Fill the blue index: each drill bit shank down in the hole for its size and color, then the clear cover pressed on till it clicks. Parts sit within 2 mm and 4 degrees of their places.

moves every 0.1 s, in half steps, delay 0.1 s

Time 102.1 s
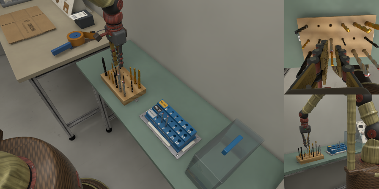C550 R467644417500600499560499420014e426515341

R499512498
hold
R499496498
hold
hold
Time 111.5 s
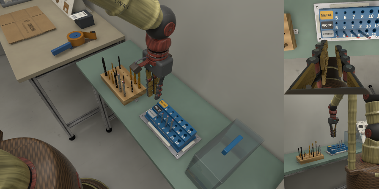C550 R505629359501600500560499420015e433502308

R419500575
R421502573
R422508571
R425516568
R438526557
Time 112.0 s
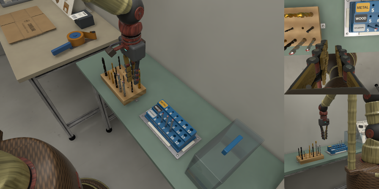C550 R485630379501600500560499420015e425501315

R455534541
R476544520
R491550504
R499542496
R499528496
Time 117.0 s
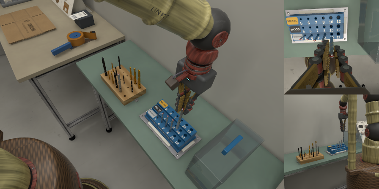C550 R529620334500600500560500420008e442503299

hold
hold
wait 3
R498512499
R498530499
R497546497
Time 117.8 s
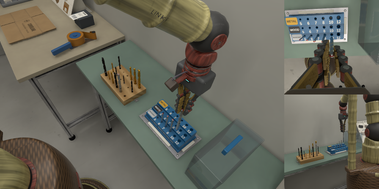C550 R529622334500600500560500420008e442503299

R499550498
R499546498
R497536497
R497528497
R497526497
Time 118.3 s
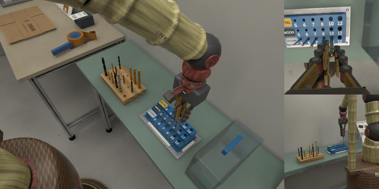C550 R529634334500600500560500420008e447507301

R499528498
R499528498
R499522498
R499512498
Re518502509
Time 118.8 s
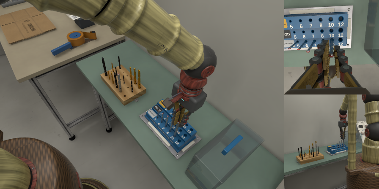C550 R529641334500600500560500420008e450510302

hold
R499500498
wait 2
R499500498500500500510
R499500498500500500508
hold
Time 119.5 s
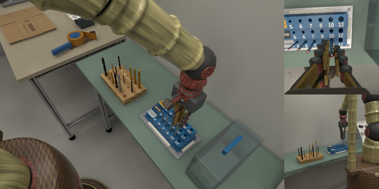C550 R529642334500600500560500420008e451510303

hold
hold
hold
hold
hold
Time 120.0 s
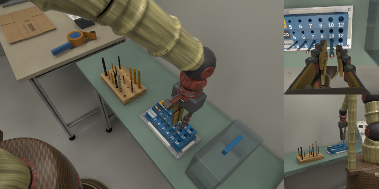C550 R529642334500600500560500420017e451510303

R499496498
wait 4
R499482498
R499466498
R496442501
R488430507500500500503
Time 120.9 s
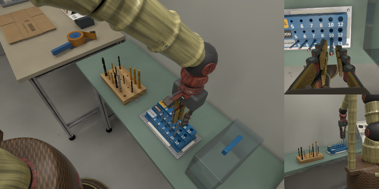C550 R529638334501600500560500420017e449508302

R469428529
R451440548
R433458566
R424472576
R419484581
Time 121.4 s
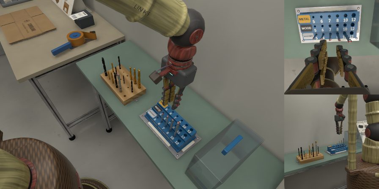C550 R518624345501600500560499420020e439502302

R419492581
R419496579
R419502579
R419502579
R419504579
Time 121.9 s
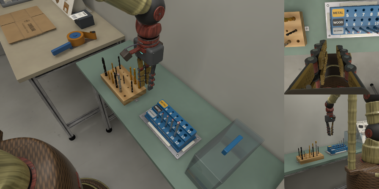C550 R498623366501600500560499420020e429499308

R419506579
R419510579
R422514578
R425518574
R437524561
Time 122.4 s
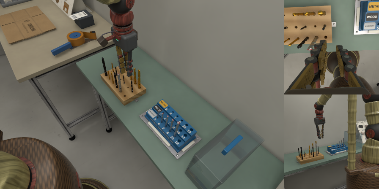C550 R478626387501600500560499420020e423500316

R451532547
R473544523
R490550507
R499542498
R501528496
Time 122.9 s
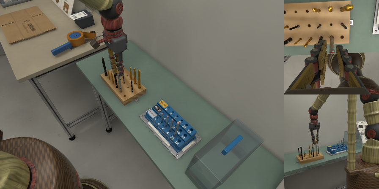C550 R470637396500600500560500420020e422504325

R499512496500500500500
hold
hold
hold
hold
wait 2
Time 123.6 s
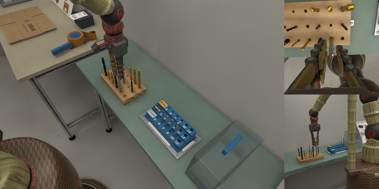C550 R470639396500600500560500420020e423506326

R499496498500500500480
hold
hold
hold
hold
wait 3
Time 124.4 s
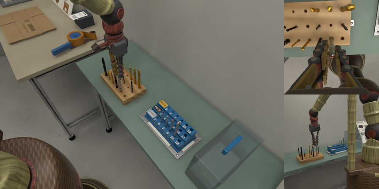C550 R470639396500600500560500420012e423506326

hold
hold
hold
hold
R499482498
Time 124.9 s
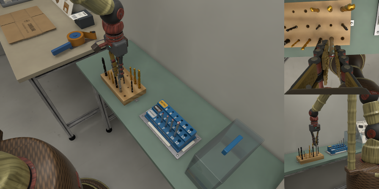C550 R470639396500600500560500420011e423506326

R499466498
R499444498
R502434492
R519430478
R536436460
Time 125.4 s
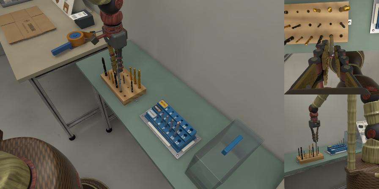C550 R470629395500600500560500420011e421503323

R554440441
R566442429
R570444422
R572448421
R572450421
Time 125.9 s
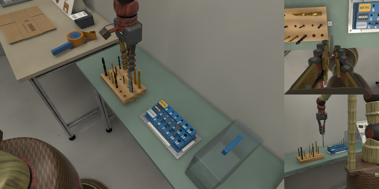C550 R485615379500600500560501420011e421498312

R575452419
R575454419
R573456417500500500500
R575456419
R575460417
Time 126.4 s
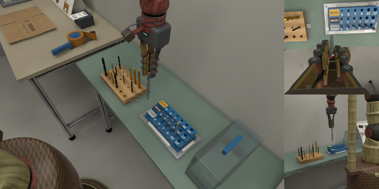C550 R504604359499600501560501420011e424495303

R576466416499500498500
R578470416
R578480414
R576494416
R564518427
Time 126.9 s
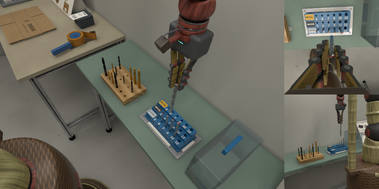C550 R524597338500600501560501420011e431496297

R549540443
R528558466
R511564484
R501552498
R496532499
